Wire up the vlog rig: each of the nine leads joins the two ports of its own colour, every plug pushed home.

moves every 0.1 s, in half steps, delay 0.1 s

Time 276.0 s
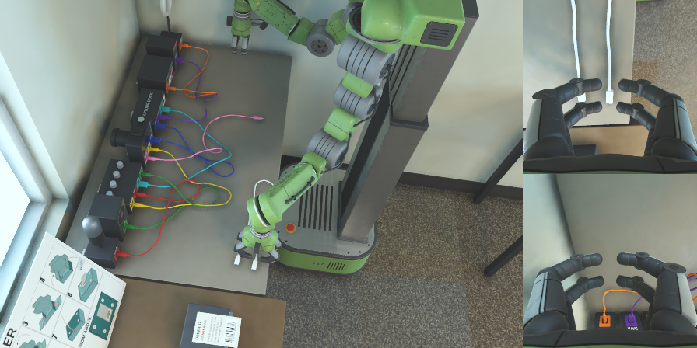C555 R502816607500600500488500401017t518483631i518517630m482517631r482484631e571778584 L520827405500600500598500480020t519518631i518482631m482482631r482518631e566777466

L506522517502498499500t500499499i500502499m500502499r500498499
L506532519t500497499i500505498m500505498r500495498
L506532513t500501501i500498502m500498502r500503502
L502524505r500503502
L502512499
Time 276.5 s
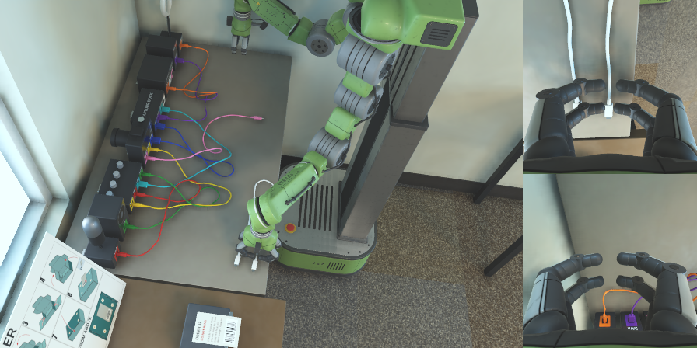C555 R502816607500600500488500401017t518483631i518517630m482517631r482484631e571778584 L520833409500600501598500480012t519515629i518487629m482486629r482513629e568779468

L504506500
L504502500
L504502500
hold
hold
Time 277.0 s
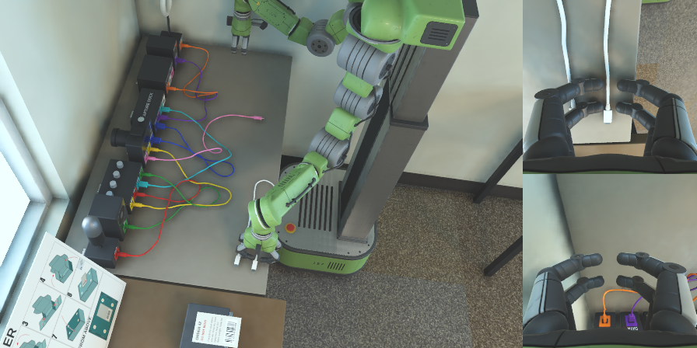C555 R502816607500600500488500401017t518483631i518517630m482517631r482484631e571778584 L521835409500600501598500480016t519516630i518484631m482483631r482516630e568779468

hold
Lt500495500i500505500m500505500r500495500
L503502501
Lt500495500i500505500m500505500r500495500
Lt500497500i500505500m500505500r500495500
Lt500497500i500505500m500505500r500495500
Lt500497500i500505500m500505500
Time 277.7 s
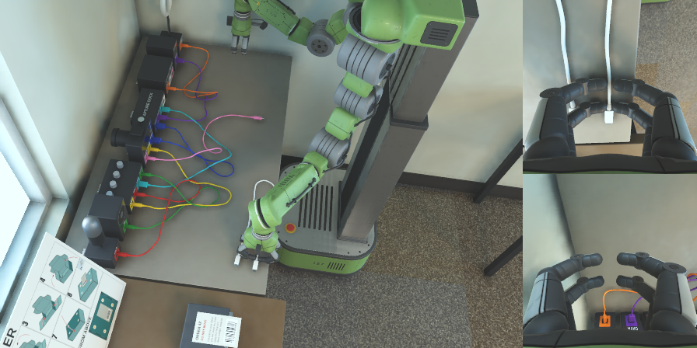C555 R502816607500600500488500401017t518483631i518517630m482517631r482484631e571778584 L521835409500600500598500480005t519511630i518489630m482489630r482511630e568779469

Lt500497500i500505500m500502500r500498500
Lt500496500i500505500m500499500r500501500
Lt500496500i500505500
Lt500500499i500501499m500501499r500499499
Lt500496497i500507496m500507497r500493497
Li500508495m500508497r500492497
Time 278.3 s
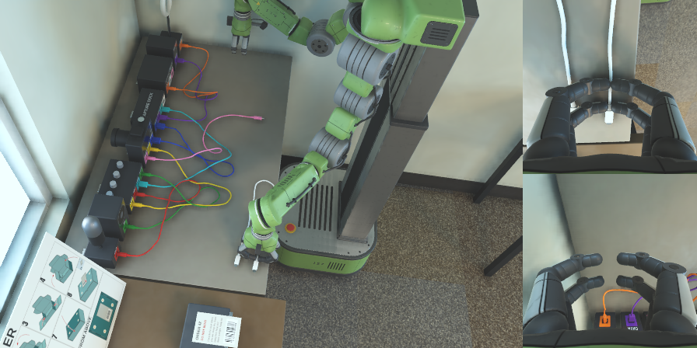C555 R502816607500600500488500401017t518483631i518517630m482517631r482484631e571778584 L521835409500600501598500480000t519508631i518493631m482491630r482509630e568779468

L502494499t500496498i500507497m500506498r500494498
L501484502
L496464506499502498500m500505497r500495497
L487448515500506500500i500507496
L467440534498516501500
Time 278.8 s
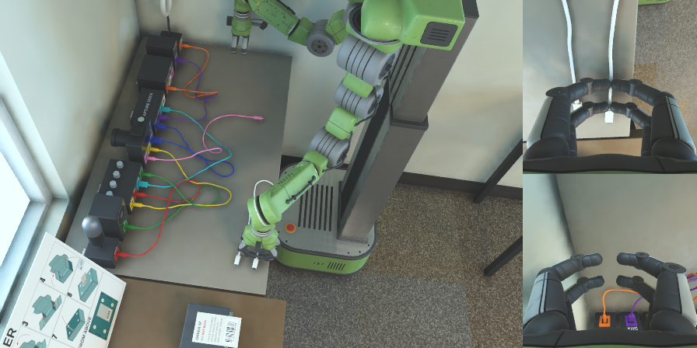C555 R502816607500600500488500401017t518483631i518517630m482517631r482484631e571778584 L520829410500600500598500479000t519508631i518493631m482492631r482508631e568778468

L447444559500524500500m500506497r500494497
L432458579499532498500t500495497i500508495m500507496r500493496
L427472592502536499500i500509495
L429488600502538499500t500494496i500509494m500508495r500492495
L433494605500538500500t500493496i500510494m500509495r500491495
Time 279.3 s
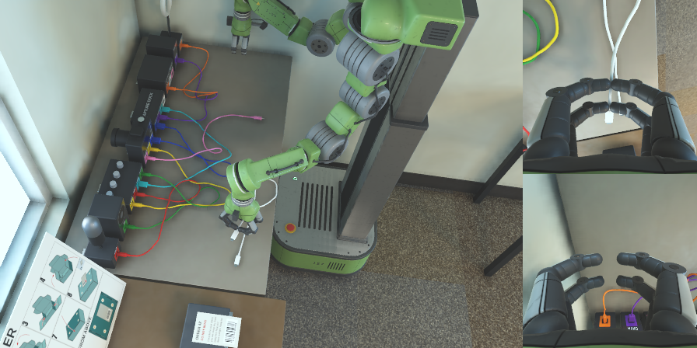C555 R502816607500600500488500401017t518483631i518517630m482517631r482484631e571778584 L503819430501600499588498453000t519508631i518493631m482492630r482508630e565776471

L441500608500538500500t500493495i500511493m500510494r500490494
L447500611501538502500t500492495i500512492m500511494
L450500614503538501500m500511493r500489493
L453498615503538501500t500491494i500513491m500512493r500488493
L460498616503538501500i500514491m500513492r500487492
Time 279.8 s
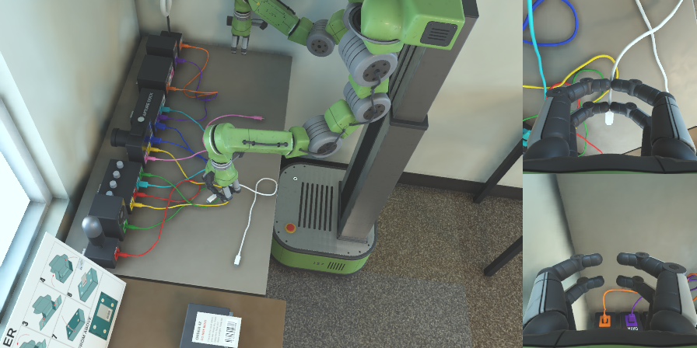C555 R502816607500600500488500401017t518483631i518517630m482517631r482484631e571778584 L489819458501600498568498426000t519508631i518493631m482492630r482508630e561775476

L465500617500538500500t500490494i500515490r500486492
L470500619500538500500t500490493i500516489m500514491r500486491
L472500620503538501500t500489492m500515490r500485490
L477500620503538501500i500517488m500516490r500484490
L477500620501540502500t500488492i500518487m500517489r500483489
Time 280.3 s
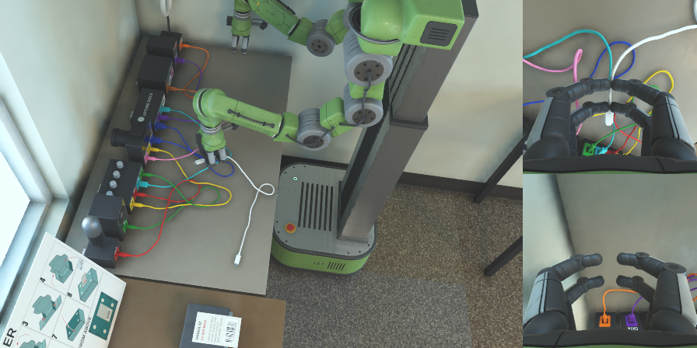C555 R502816607500600500488500401017t518483631i518517630m482517631r482484631e571778584 L482819485501600497542497409000t519508631i518493631m482492630r482508630e557775481

L478498622501540502500i500519487
L478498622502538499500t500487491i500520486m500518488r500482488
L477498620502538499500i500520485m500519487r500481487
L474498619501538502500t500486490i500521484
L476498614501534502500i500522484m500520486r500480486
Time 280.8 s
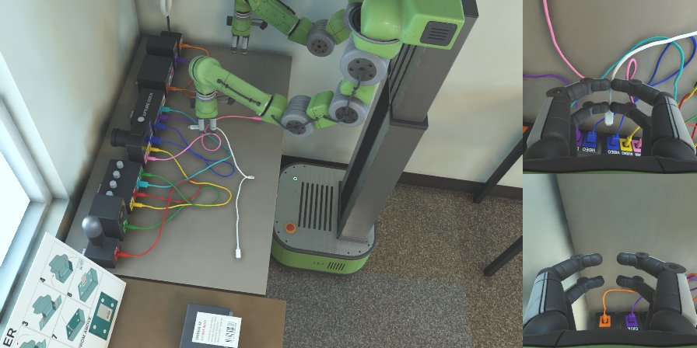C555 R502816607500600500488500401017t518483631i518517630m482517631r482484631e571778584 L475819520500600496506496400000t519508631i518493631m482492630r482508630e545772493

L477498606503530501500t500485489i500522483m500521485r500479485
L483498580503522501500i500523483
L490498551503512501500t500484488i500524482m500522484r500478484
L496498521t500487490i500521485m500519487r500481487
Lt500489492i500517488m500516490r500485490
